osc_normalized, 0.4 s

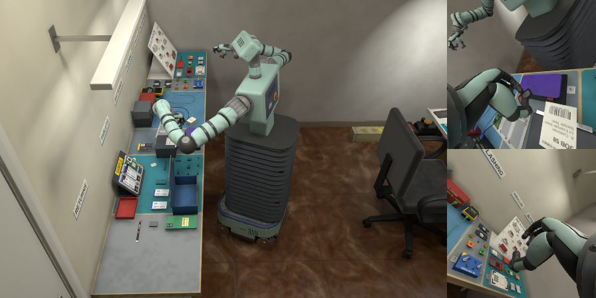R 430 -400 270, 56 -6 -83, 82 16 55, 19, tips 14 17 91, 14 61 92, 6 37 62. L 393 242 139, -3 3 -100, 32 95 2, 7, tips 14 -25 90, 15 -51 92, 6 -37 53. Base. Camera -464 1690 1450, 28 -69 -66, -93 -38 0

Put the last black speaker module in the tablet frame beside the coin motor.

[0.000, 0.000, 0.000, 0.000, 0.000, 0.000, 0.52, 0.000, 0.000, 0.000, 0.000, 0.000, 0.000, 0.000, 0.000, 0.000, 0.197, -0.193, -0.130, -0.009, 0.003, -0.461, 1.00, 0.000, 0.000, 0.000, 0.000, 0.000, 0.000, 0.000, 0.000, 0.000, 0.000, 0.000, 0.000]
